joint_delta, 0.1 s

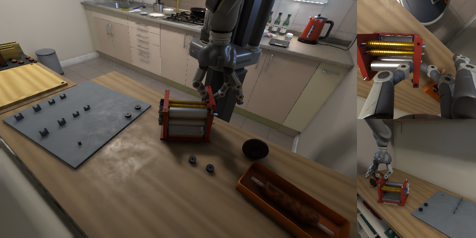R joints -54 14 -8 120 -7 54 -120, 354 329 169, -4 3 -100, -84 55 5, 10, tips 0 -17 175, 30 98 176, 0 17 177, -30 96 176. Torso joints 791. Base. Camera 745 682 480, -45 -62 -65, -84 54 7

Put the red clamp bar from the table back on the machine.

R508505503502514495487490t500527486i500500500m500459476r500500500 B500500500
